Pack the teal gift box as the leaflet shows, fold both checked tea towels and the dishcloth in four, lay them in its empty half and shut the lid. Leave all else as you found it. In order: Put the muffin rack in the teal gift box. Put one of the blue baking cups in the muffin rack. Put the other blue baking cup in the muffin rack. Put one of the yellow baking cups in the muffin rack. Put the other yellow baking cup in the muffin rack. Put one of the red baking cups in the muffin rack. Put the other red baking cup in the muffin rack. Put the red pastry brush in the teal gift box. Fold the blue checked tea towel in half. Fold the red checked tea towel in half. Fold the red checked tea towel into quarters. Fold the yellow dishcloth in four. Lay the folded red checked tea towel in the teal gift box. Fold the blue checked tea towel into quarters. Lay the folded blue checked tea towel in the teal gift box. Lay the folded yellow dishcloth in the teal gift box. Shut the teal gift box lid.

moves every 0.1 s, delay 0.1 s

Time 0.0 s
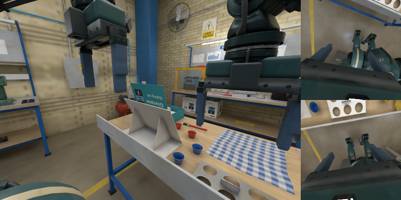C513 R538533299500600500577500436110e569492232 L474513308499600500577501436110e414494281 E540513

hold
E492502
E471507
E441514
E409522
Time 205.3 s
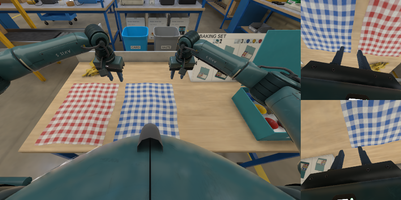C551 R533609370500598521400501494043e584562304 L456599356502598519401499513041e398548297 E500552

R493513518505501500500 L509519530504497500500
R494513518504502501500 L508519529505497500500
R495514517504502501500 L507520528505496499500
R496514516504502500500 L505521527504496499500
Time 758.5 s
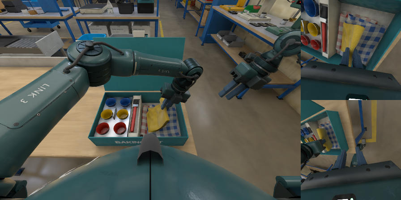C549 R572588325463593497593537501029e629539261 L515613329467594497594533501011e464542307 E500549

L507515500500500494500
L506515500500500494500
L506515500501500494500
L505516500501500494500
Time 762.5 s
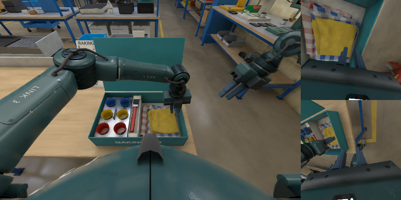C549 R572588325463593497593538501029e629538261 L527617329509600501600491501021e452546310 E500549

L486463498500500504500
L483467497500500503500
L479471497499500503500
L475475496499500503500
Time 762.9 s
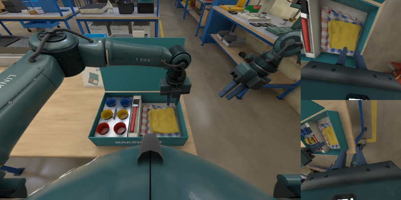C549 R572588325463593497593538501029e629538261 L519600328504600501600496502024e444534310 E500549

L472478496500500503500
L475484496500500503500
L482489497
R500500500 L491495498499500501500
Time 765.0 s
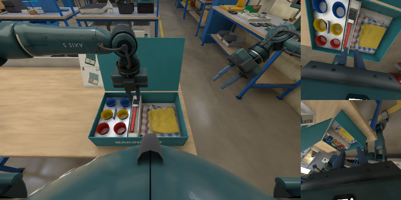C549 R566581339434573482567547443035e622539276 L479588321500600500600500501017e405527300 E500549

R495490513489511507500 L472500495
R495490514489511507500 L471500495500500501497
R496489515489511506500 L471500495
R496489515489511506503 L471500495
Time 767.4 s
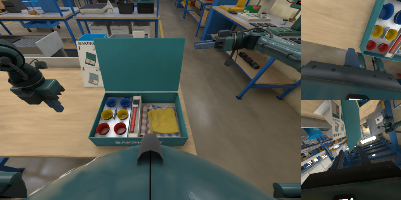C549 R546559379404519523473475407042e608543292 L410592309500600500600500501000e366539248 E500549

R497499505 L494501500
hold
hold
hold
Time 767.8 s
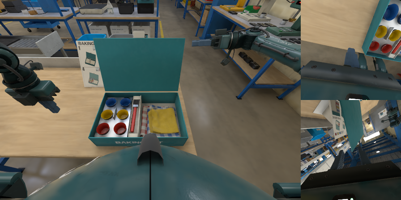C549 R544559380405518525471472409042e608543293 L408592309500600500600500501000e365539247 E500549

R495501503
R489502506500500501497
R484503508
R482503508499501500500
R483502506
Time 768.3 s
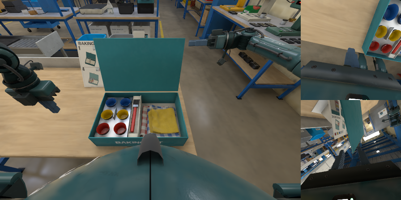C549 R539560383405517525471471409039e604544296 L408592309500600500600500501000e366539247 E500549

R485502504500500500497
R488502503500500500500
R492501501500500500497
R496499498502499500500
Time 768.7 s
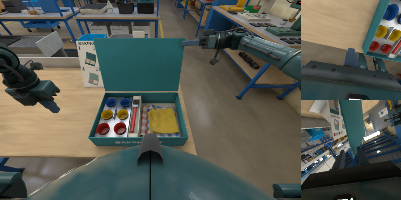C549 R533561385405518525470471409033e601545297 L408592309500600500600500501000e366539247 E500549

R498498494504499500496
R500497490505499500500e510496493
R501495487505499501497e512496491
R501494485505499501500e513499490
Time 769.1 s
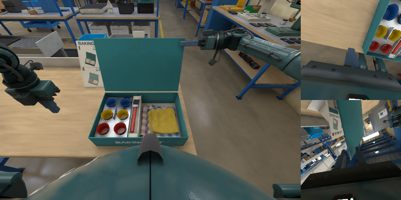C549 R532559381404516525472476407026e605543295 L408592309500600500600500501000e365539247 E500549

R500495483506498500500e513501489
R500497484507498500500
R500497485507498501497 L500500500
R500497484507497501500
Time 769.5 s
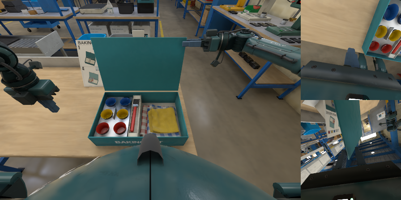C549 R532557375404514524474484405026e609543291 L408591309500600500600500501000e366539247 E500549

R500498484507497500500
R500499484507497500500
R500499483507497500500
R500499483507497500500
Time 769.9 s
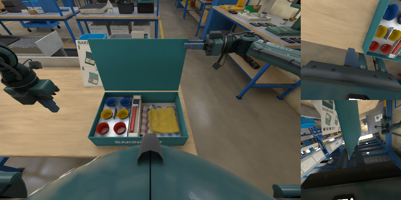C549 R532556369403510522478494403023e613545287 L408591309500600500600500501000e366539247 E500549

R500499484507497500500
R500500484507497500500
R500501484507496500500
R500501484507495500500
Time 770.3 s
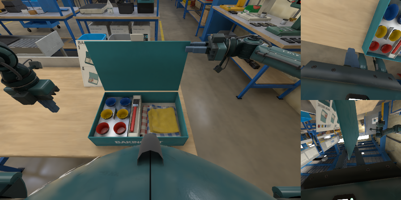C549 R533555361402508519482504402023e617546283 L408591309500600500600500501000e366539247 E500549

R500502485507495499500
R499503485508496499500
R499502485507496500500
R500502487505496500500
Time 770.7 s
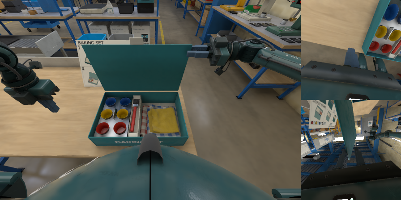C549 R532556354401507512489517402023e620548279 L408591309500600500600500501000e366539247 E500549

R500502491504497500500
hold
hold
hold
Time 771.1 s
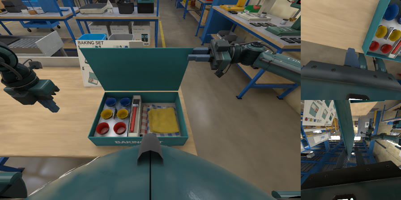C549 R532557351401506509492522403023e620549278 L408591309500600500600500501000e366539247 E500549

R500501496502499499500e501496499
R500502491504498498500
R500503486506497498500
R500505483507496498500
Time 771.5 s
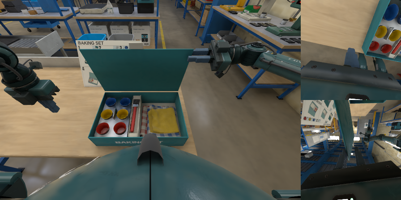C549 R533558348401507507495526404023e621548276 L408592309500600500600500501000e366539247 E500549

R500506483508495498500
R500506483509495498500
R499507483509496498500
R499508483508496497500
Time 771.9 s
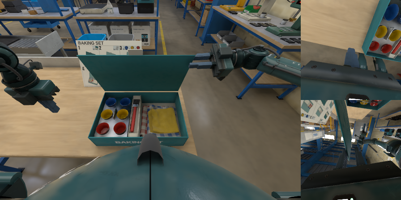C549 R533560341400509502501536407023e623549274 L408592309500600500600500501000e366539247 E500549

R500508483508496497500
R500508483508495498500
R500509483508495497500
R500510484509496496500
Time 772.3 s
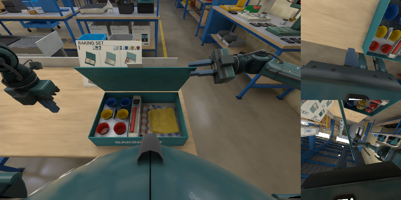C549 R532563334401513497509547412023e625550271 L408592309500600500600500501000e366539247 E500549

R500511484509497497500
R500512483509497497500
R499513483509496496500
R499514484509496496500
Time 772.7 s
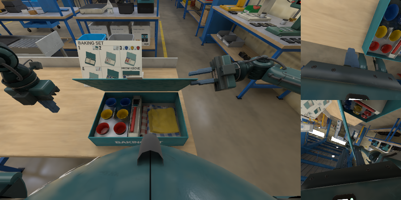C549 R533568326402518494516558420023e627550266 L408592309500600500600500501000e365539247 E500549

R500515485509497496500
R500515485509497497500
R500515486509496497500e503498493
R500515487509496496500e503495494
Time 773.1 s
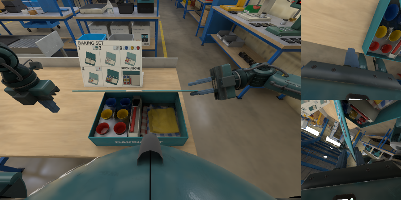C549 R532575319403525492524569431023e628550262 L408592309500600500600500501000e365539247 E500549

R500515488509497496500e503498493
R500515489509498496500
R500515490508499496500
R499515490508499497500
